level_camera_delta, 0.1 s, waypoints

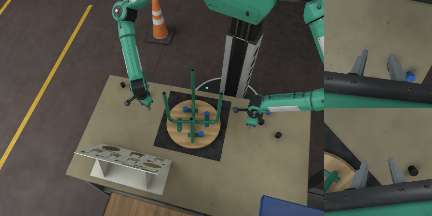R -249 1316 749, 1 100 0, -75 1 66, 43. L 314 1346 626, 1 100 2, 31 -2 95, 43. Base. Camera 1431, -10 87 48, 99 12 0

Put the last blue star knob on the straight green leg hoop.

R499500500500499500500 L538502525499463500500 B500501500
